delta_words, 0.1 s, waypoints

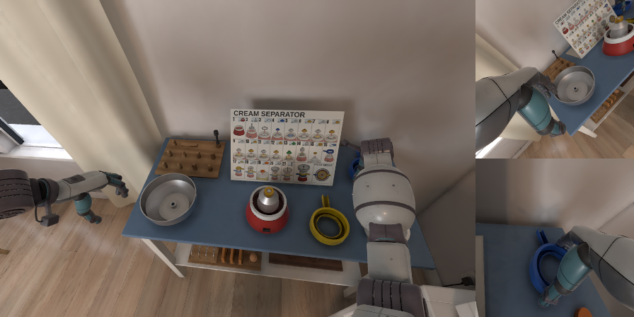R 486 779 576, 2 100 1, 77 -2 63, 119, tips 22 -15 151, 30 132 153, 6 128 155. L -422 590 338, 0 100 0, -42 0 -91, 76, tips 21 -9 153, 34 -106 154, 9 -106 154. Base. Camera 810, -4 76 65, 100 6 0

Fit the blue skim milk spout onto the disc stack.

R right 1 up 6 away 1 tipnear 1 ccw 1 close 10t500522505i499483505m500490501 L right 1 away 1 ccw 1 open 1t500500500i500500500m500500500 B500500500
